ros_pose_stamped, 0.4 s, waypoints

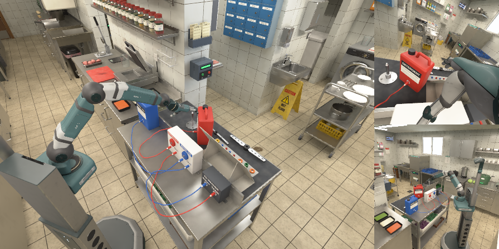R 612 -429 346, 32 10 -94, 47 -88 7, 96, tips 15 -36 106, 21 130 107, 4 130 108. Base. Camera -366 -802 1138, 72 26 -64, 34 -94 1
pose: {position: {x: 0.6123, y: -0.4292, z: 0.3464}, orientation: {x: -0.955, y: -0.244, z: -0.171, w: 0.009}}
gripper: {position: 0.0960}
thumb: {thumb_x: 0.0150, thumb_y: -0.0362, thumb_z: 0.1065}
index: {index_x: 0.0212, index_y: 0.1298, index_z: 0.1068}
middle: {middle_x: 0.0041, middle_y: 0.1302, middle_z: 0.1082}
base: {forward: 0.0000, left: 0.0000, turn_left: 0.000}

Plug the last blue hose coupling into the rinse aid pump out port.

pose: {position: {x: 0.6155, y: -0.4292, z: 0.3443}, orientation: {x: -0.955, y: -0.243, z: -0.168, w: 0.009}}
thumb: {thumb_x: 0.0149, thumb_y: -0.0363, thumb_z: 0.1063}
index: {index_x: 0.0213, index_y: 0.1295, index_z: 0.1073}
middle: {middle_x: 0.0042, middle_y: 0.1304, middle_z: 0.1081}
base: {forward: 0.0992, left: 0.0000, turn_left: 0.000}
